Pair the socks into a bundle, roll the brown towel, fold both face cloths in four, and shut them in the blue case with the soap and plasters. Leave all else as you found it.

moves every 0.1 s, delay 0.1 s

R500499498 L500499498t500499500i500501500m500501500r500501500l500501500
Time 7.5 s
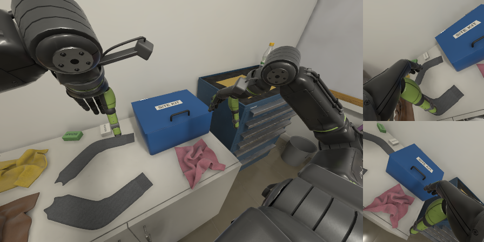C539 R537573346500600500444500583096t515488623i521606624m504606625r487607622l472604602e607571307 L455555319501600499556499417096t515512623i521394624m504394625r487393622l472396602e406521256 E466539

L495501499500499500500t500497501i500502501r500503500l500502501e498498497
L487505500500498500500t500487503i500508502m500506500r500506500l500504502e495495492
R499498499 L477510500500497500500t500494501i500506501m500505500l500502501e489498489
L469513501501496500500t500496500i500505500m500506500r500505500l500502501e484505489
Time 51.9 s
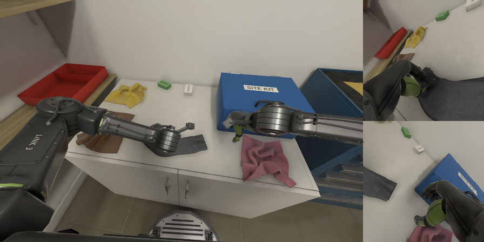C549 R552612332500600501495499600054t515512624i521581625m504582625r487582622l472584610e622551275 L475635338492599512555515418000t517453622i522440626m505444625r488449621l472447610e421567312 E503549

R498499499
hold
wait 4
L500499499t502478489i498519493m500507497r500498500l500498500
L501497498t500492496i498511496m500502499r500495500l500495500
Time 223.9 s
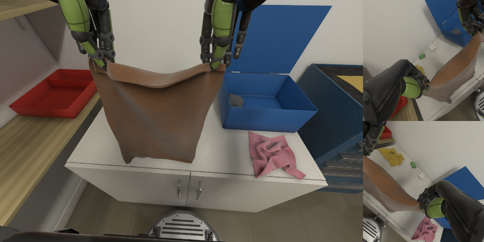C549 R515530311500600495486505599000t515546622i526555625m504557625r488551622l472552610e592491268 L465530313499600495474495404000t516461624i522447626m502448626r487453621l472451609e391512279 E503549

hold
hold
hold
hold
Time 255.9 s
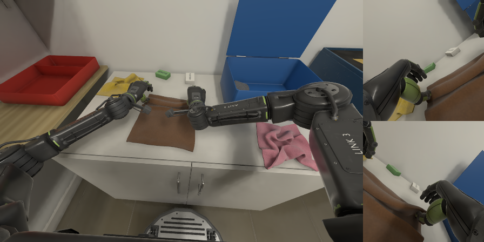C549 R513606379502578562502438578032t515523624i521570625m504570625r487571622l473573609e579554308 L460608386516578560479562425032t515477624i521430625m504430625r488429622l472427609e392586285 E503549

hold
hold
R500499495498500499500t500499500i500502500m500502500r500502500l500502500 L502499495498500502500t500501500i500498500m500498500r500498500l501498500
R499499490495500498500t500496500i500504500m500504500r500504500l500504500 L503499490496500503500t500504500i500496500m500496500r500496500l501496500
R498498488492500498500 L503498487493500504500
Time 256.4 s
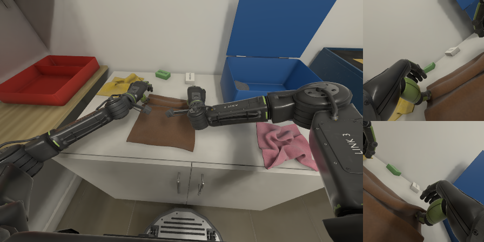C549 R513606378502579561502439579033t515523624i521571625m504571625r487571622l473573609e579554308 L460608386516579559478561424033t515477624i521429625m504429625r488429622l472427609e392585285 E503549

R498498489490500499500t500498500 L503498487490501505500l500498500
R497498493488499500500 L504498492488502503500
R497498498487498501500e500488500 L505497497487502501500e501490507
R498496501487499503500 L506496500486503500500e504479514
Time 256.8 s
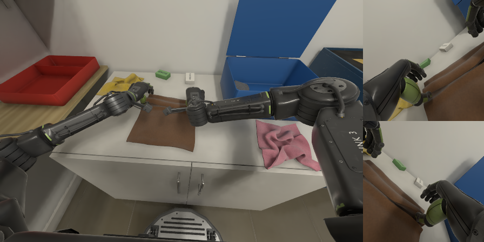C549 R511607374503587549500451587040t515519624i521574625m504574625r487575622l473577609e579551308 L461608381512587548474549417040t515481624i521426625m504426625r488426622l473423609e391579288 E503549

R498495500487499505500 L507496500486504500500
R499495500487499506500 L506495501486503500500
R498496501487499506500 L508496500485503500500
R498497502486500506500 L508496501485502500500
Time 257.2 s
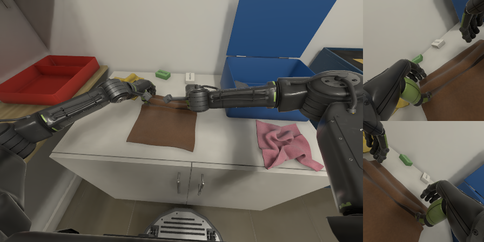C549 R509606373496595531501469595040t515519624i521574625m504574625r487575622l473577609e580547307 L463607381514595528470531410040t515481624i521426625m504426625r488425622l473423609e393571293 E503549

R498498503486500505500 L508497502486501500500t500499500
R498499505487500504500 L508498504486501500500
R498499507487501504500t500501500r500499499l500499500 L508499505486501501500
R498499507488501504500i500499500m500499500 L507499506487501501500i500501500m500501500
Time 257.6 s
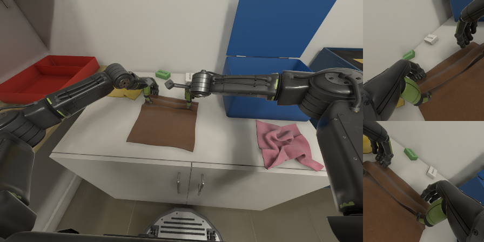C549 R508605374489599511502489599040t515519624i521574625m504574625r487575622l473577609e579546307 L466607381514599506468511406039t515480624i521426625m504426625r488425622l473423609e399567300 E503549

R499499507489500503500 L506499506489501502500
R499500505492500502500e491500502 L505499504492500501500
R499500503495500501500 L504499502494500501500
hold
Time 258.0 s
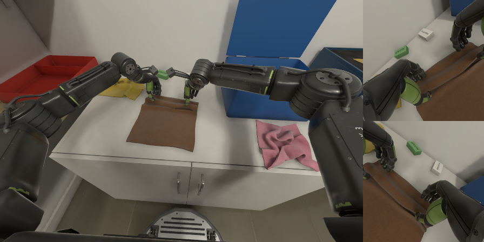C549 R506606376484599494503506600038t515520624i521573625m504573625r487574621l473576609e575546308 L469607383513599489467494406038t515480624i521427625m504427625r488425622l473423609e408565305 E503549

hold
R501499499500500500500 L501499499
hold
hold
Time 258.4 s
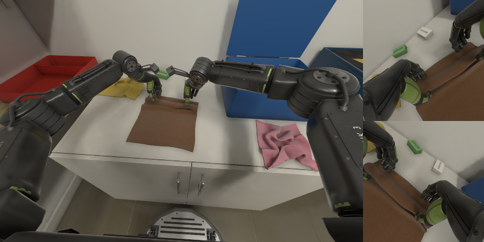C549 R506606377484598492503508600038t515520624i521573625m504573625r487574621l473576609e574546309 L469607384512598487467492406038t515480624i521427625m504427625r488425622l473423609e409564306 E503549

R500502499501501500500 L500502499501500500500
R500505499502501500500 L500505499502500500500
R500509499503501500500 L500509500503501499500
R501511499503501500500 L501511501503501499500
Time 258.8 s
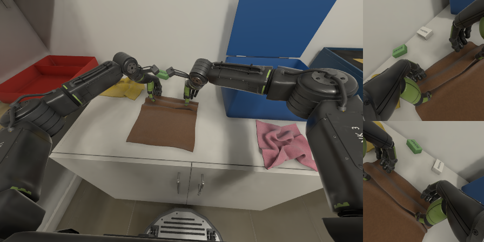C549 R506607377484598494503507600038t515520624i521573625m504573625r487574621l473576609e574547309 L469608384512599488467493406038t515480624i521427625m504427625r488425622l473423609e409565306 E503549

R501511499503501499500 L501512500503501499500
R501510498503501499500 L501510500503501500500
R500508498503501500500 L501508500503501500500
R501505499 L501505500
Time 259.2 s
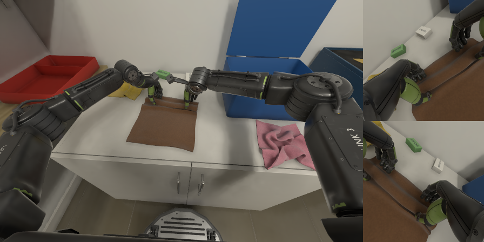C549 R506612377485599498505503600038t515520624i521573625m504573625r487574621l473576609e574549309 L469614384513599492465497406038t515480624i521427625m504427625r488425622l473423609e408568305 E503549

R501503499501500500500 L500502499501500500500
hold
L501499499
Le501497501
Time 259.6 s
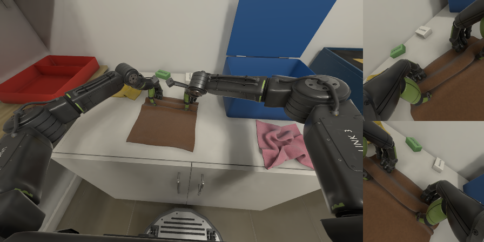C549 R506614377485599500506501600038t515520624i521573625m504573625r487574621l473576609e575551309 L469615385513599494465499406038t515480624i521427625m504427625r488425622l473423609e408569304 E503549

hold
hold
Rr500497500l499496500 Lr500504500l500504500
Rt501508499i500496499m500498499r500494500l499494500 Lt501492499i500504499m500502499r500507500l500507500
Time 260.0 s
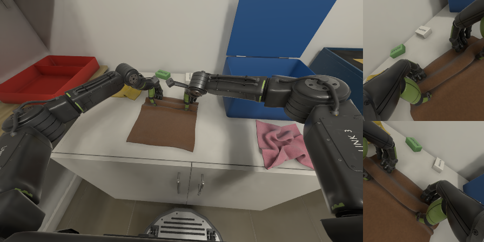C549 R506614377485599500506501600038t515520624i521573625m504573625r487574621l473576609e575551309 L469616385513599494465499406038t515480624i521427625m504427625r488425622l473423609e408569305 E503549

Rt501516497i499492499m501496499l500495500 Lt501483497i500508499m500505499
Rt502521495i499489498m501494499 Lt502478495i500511498m500506499
Rt501519495i500489498m500493499r500497500l500497500 Lt501487497m500505499r500503500l500503500
R501498500t501511497m500494499r500496500l500496500 Lt501492498i500507499m500505499r500504500l500504500
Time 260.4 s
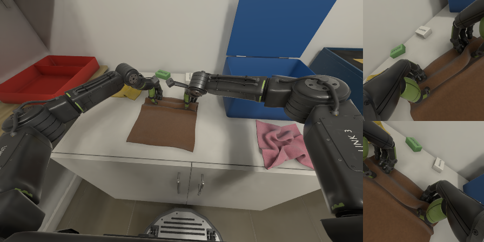C549 R506614377485599500506501600018t516535622i520565624m504569624r487568621l473570609e575551309 L469615385513599494465499406017t516465621i521435624m504431624r488432622l473430609e408569305 E503549

Rt500504499m500495499r500495500l500495500 L500498500t500497500m500505500r500505500l500505500
Rt499500500m500497500r500495500l500495500 Lt500498500r500505500l500504500
Rt499498501i500498500 Lt499501501r500504500l500504500
Rt499495502i500499501m500499501r500498500l500497500 L501499499t499503501i500501500m500501500r500504500l500504500
